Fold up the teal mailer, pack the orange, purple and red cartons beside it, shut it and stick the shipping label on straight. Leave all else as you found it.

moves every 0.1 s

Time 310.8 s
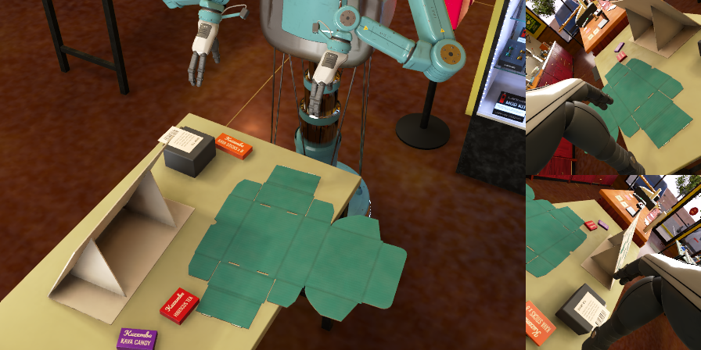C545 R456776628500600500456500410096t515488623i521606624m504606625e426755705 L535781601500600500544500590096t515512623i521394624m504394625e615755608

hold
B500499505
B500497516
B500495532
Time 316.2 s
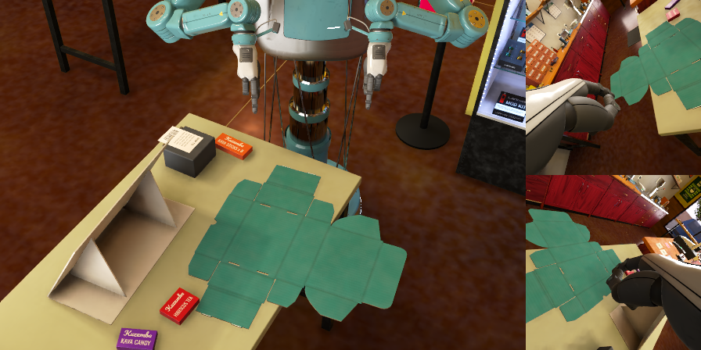C545 R486776599500600500498500400000t533579594i529610622m506540565e427754657 L570781608500600500503500600000t533422594i529390621m505460564e639755648

R481506461493503501500t499499500 L493502471494513502500
R478506457492503501500 L493502467494514503500
R477506456492504501500 L493502467494515503500
R477507456492504501500 L493503468493515503500
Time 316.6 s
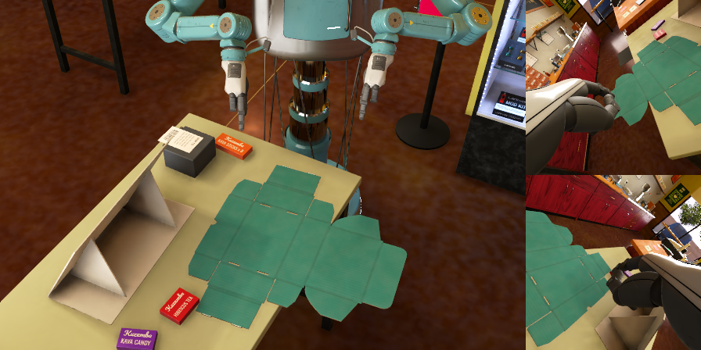C545 R478778581499599490493490401000t533578594i529610622m506540564e427754657 L567782595496600492523509597000t533422594i529390621m505460564e641753648

R478507456492504501500 L493503467493515503500
R479506456491503501500 L493503467493515503500
R479506456491503501500 L493502467493515503500
R478507457491504501500e508498490 L492503468493515503500
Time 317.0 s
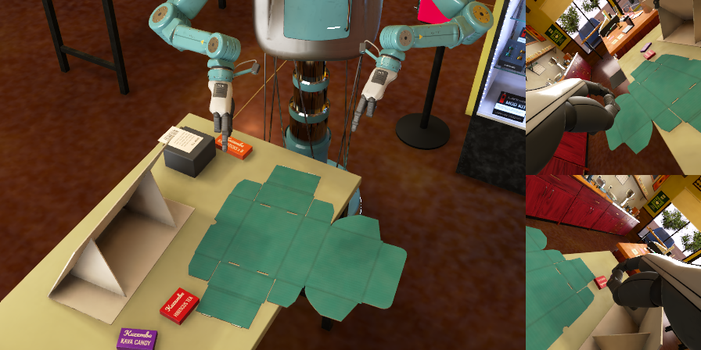C545 R469781562496598479488479403000t533578594i529610622m506540564e430754654 L563783581490598484543519588000t533422594i529390621m505460564e641751647

R478507457492504500500 L492503468493515503500
R478506456492503500500 L493503467493515503500
R483505464493503501500 L495502473494512502500
R491503481 L497501486497507501500
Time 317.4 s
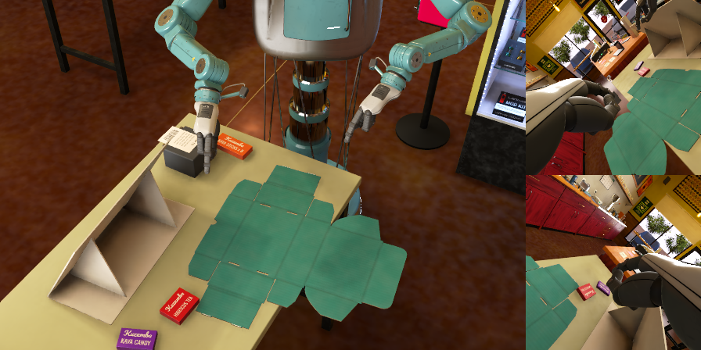C545 R460784545495595470483469406000t533578594i529610622m506540564e435753649 L560784567482596478559528575000t533422594i529390621m505460564e638749643

L499500497
hold
R501500500499500500500
hold
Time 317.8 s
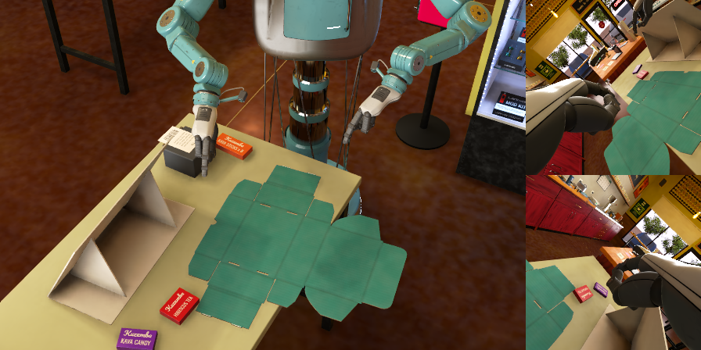C545 R459784544494595468483468407000t533578594i529610622m506540564e436754648 L560784567482596478561529574000t533422594i529390621m505460564e638748643

hold
R500500500 L500501500
R500504500e502508500 L500505500e500505500
R500511500e504518501 L500511500e500514500
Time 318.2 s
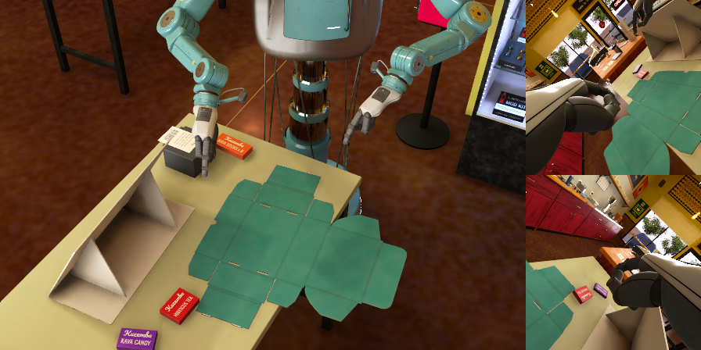C545 R459785543494594468483467407000t533578594i529610622m506540564e436755648 L560785567482596478561529574000t533422594i529390621m505460564e638749643

R500518500e504525501 L500516500e499523501
R500521500e504528500 L500520500e499527501
R500525500e505531500 L500526500e499529501
R500528500e505532501 L500528500e498530501
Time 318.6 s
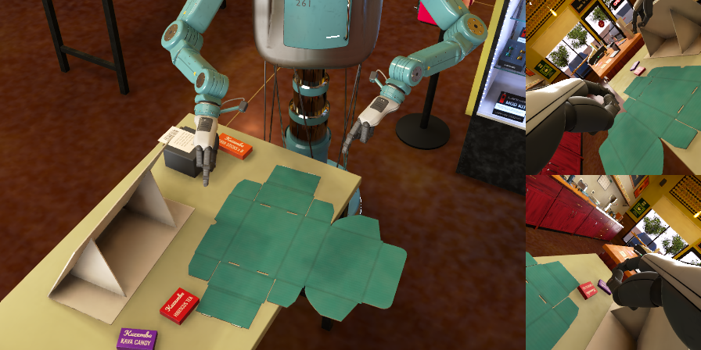C545 R459794544494595468483468407000t533578594i529610622m506540564e438766649 L560794567482596478561529574000t533422594i529390621m505460564e638760643

R500525499e504529500 L500525499e499528500
R500522500e502526499 L500522500e500526499
R500521500e501526499 L499521500e500526499
R500522500e502527499 L500521500e500526499
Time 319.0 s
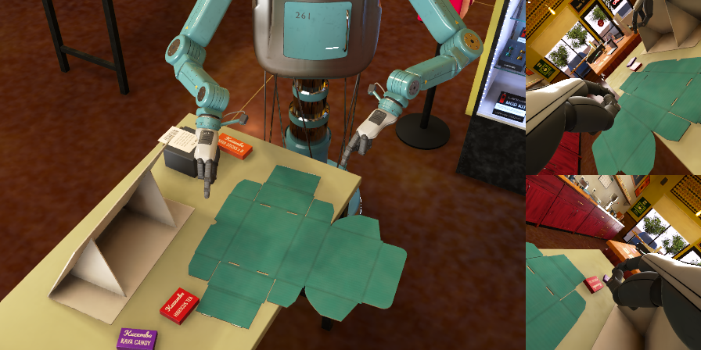C545 R459804543494595468483467407000t533578594i529610622m506540564e439778649 L560804566482596478561529574000t533422594i529390621m505460564e637772643

R500521500501500500500e501526499 L500521500e500525499
R500521500e501525499 L500521500e500525499
R500520500e501525499 L500520500e500524498
R500521500e501526499 L500521500e500525498
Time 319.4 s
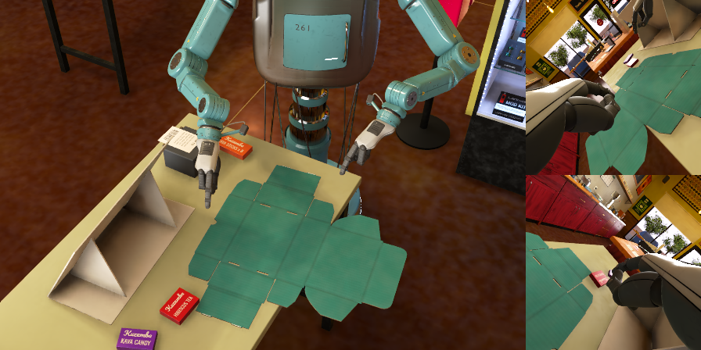C545 R459813543494595469483468407000t533578594i529610622m506540564e440789648 L560813567482596478561529574000t533422594i529390621m505460564e638782643

R500520500e500526499 L500520500e501525498
R500522500e501527499 L500522500e501526498
R500522500e501527499 L500522500e501526498
R500521500e501527499 L500521500e501526498
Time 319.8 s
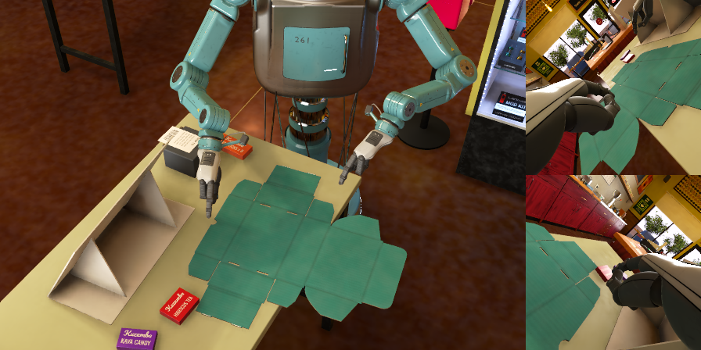C545 R459822543494595469483468407000t533578594i529610622m506540564e440801648 L560822567482596478561529574000t533422594i529390621m505460564e638793642

R500521500e501527499 L500521500e500526498
R500521500e502527499 L500521500e500526498
R500521500e502527499 L500521500e500526498
R500519500e502527499 L500519500e500526498
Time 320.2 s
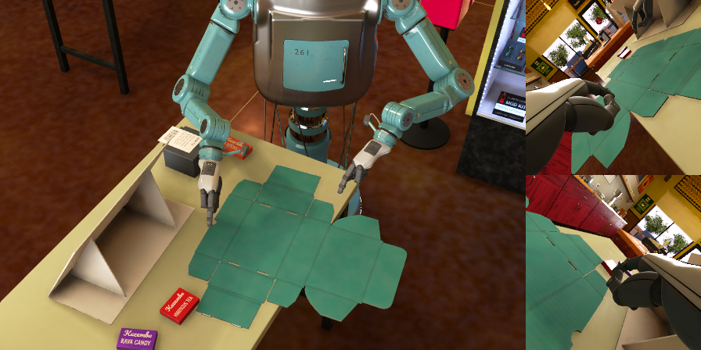C545 R459831543494595469483468407000t533578594i529610622m506540564e441812647 L560831566482596478561529574000t533422594i529390621m505460564e638804641

R500516500499500500500e502527498 L500516500e501525497
R500510500e502524497 L500511500e501521496
R500505500e503515498 L500505500e500514498
Re504506499
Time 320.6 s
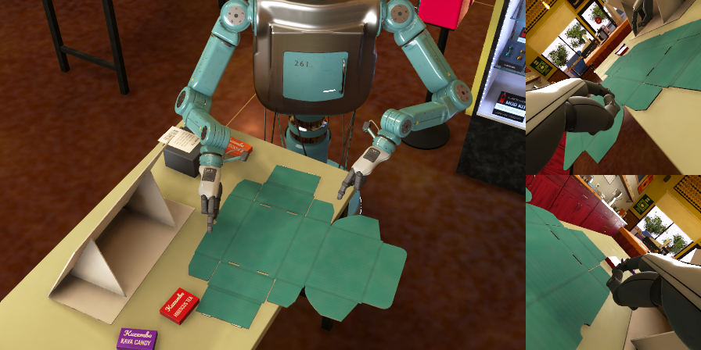C545 R459836543494595468483468407000t533578594i529610622m506540564e442822646 L560836566482596478561529574000t533422594i529390621m505460564e638813640

hold
hold
hold
R500501500 L500501500
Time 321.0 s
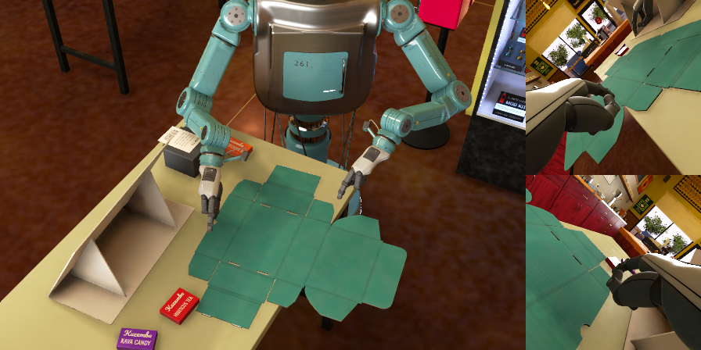C545 R459836543494595468483467407000t533578594i529610622m506540564e442822647 L560836567482596478561529574000t533422594i529390621m505460564e638813640

R498503489 L500505500
R494508468 L500512499
R492512452 L499518499
R492515448 L499519499
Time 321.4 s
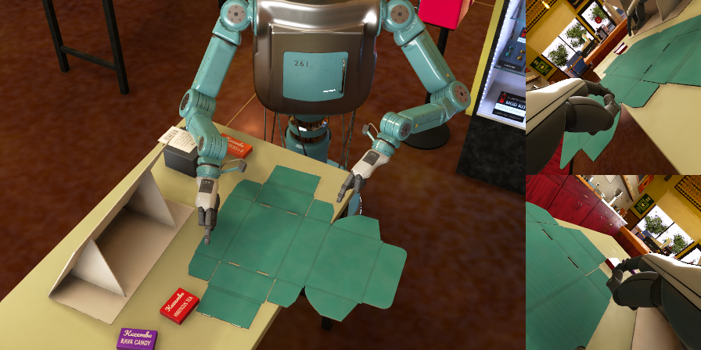C545 R457839532494595469483468407000t533578594i529610622m506540564e446818639 L560840566482596478561529574000t533422594i529390621m505460564e638814641

R493516452 L499517500
R494519458 L500516499
R495519465 L500515500
R497513479 L500510500
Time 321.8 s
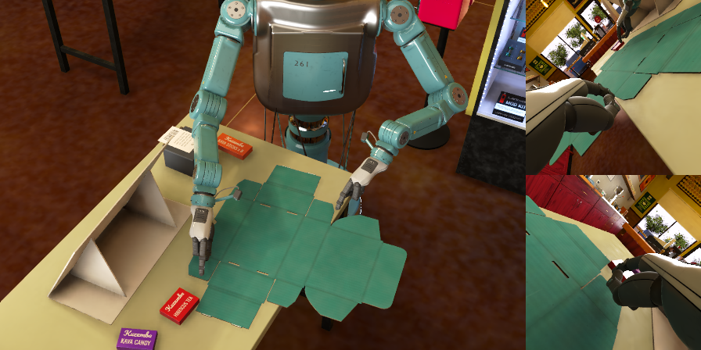C545 R454846514494595469483468407000t533578594i529610622m506540564e456807624 L560847566482596478561529574000t533422594i529390621m505460564e637817643

R499505492 L500503500499500501500
hold
hold
hold
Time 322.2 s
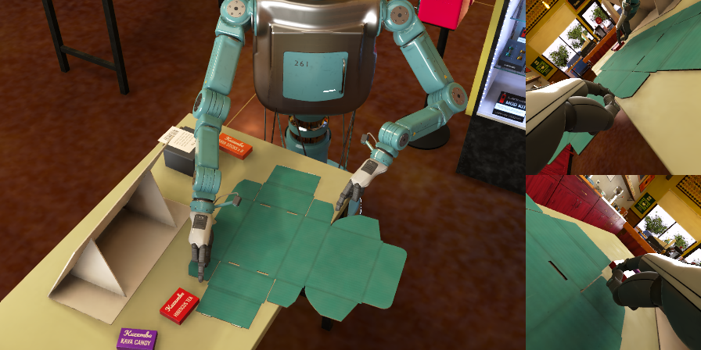C545 R454847512494595468483468407000t533578594i529610622m506540564e458805622 L560847566481595477561530574000t533422594i529390621m505460564e637817643

Re495497500
Re491494499
Re489492499
Re490492499
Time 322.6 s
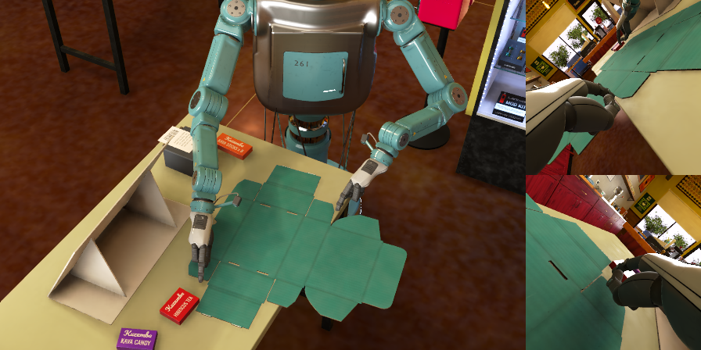C545 R454848512494595468483467407000t533578594i529610622m506540564e455803622 L560847566481595477561530574000t533422594i529390621m505460564e637817643

Re490491498
Re491490498
Re492490498
Re493490498
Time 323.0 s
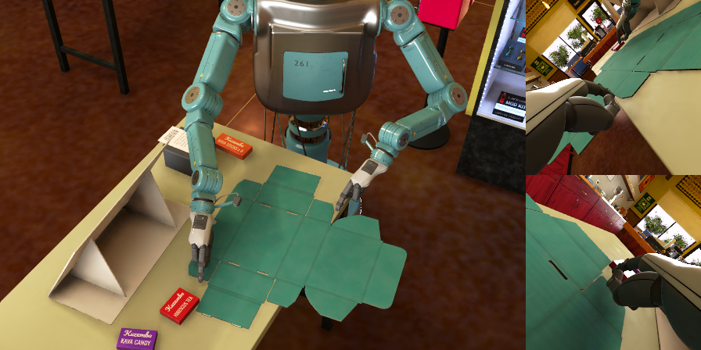C545 R454847512494595468483467407000t533578594i529610622m506540564e451799621 L560847566481595477561530574000t533422594i529390621m505460564e637817643

hold
Re497495499
hold
hold
